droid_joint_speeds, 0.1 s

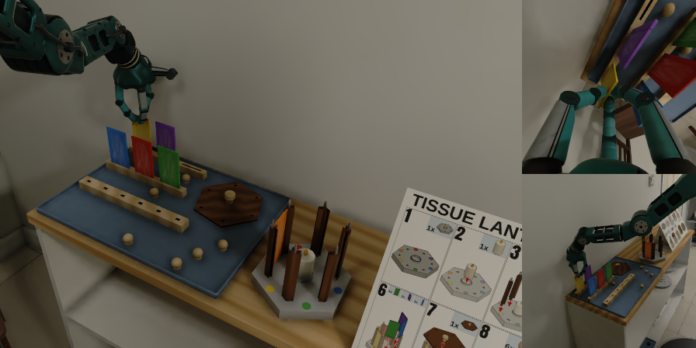R joints 4 41 43 -20 -46 -150, 655 -70 130, 2 -1 -100, -90 43 -3, 7, tips 0 -12 153, 10 6 153, -10 6 153. Torso joints 800. Base. Camera -337 -365 668, 82 -3 -57, 2 -100 8

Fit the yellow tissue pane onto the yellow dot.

[0.00, 0.00, 0.00, 0.00, 0.00, 0.00, 0.97, 0.000, 0.000, 0.000, 0.000, 0.000, 0.000, 0.000, 0.000, 0.000, 0.000, 0.000, 0.000, 0.00]
